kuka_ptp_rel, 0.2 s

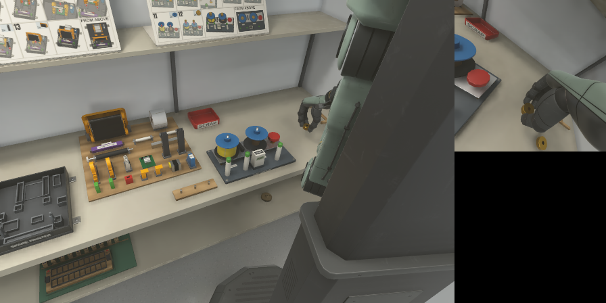R joints 31 8 109 26 -90 -41, 549 -159 87, 0 -1 -100, 96 29 0, 21, tips 20 33 148, 31 72 150, 7 73 149, -13 50 68. Torso joints 628. Base. Camera -332 297 747, 74 -11 -67, -10 -99 6

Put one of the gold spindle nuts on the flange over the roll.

PTP_REL {A1 -2.78, A2 -0.80, A3 4.79, A4 2.11, A5 -5.06, A6 -1.27}
GRIP(5.7)
SET_ring({ring_x -1.0, ring_y 2.2, ring_z -1.0})
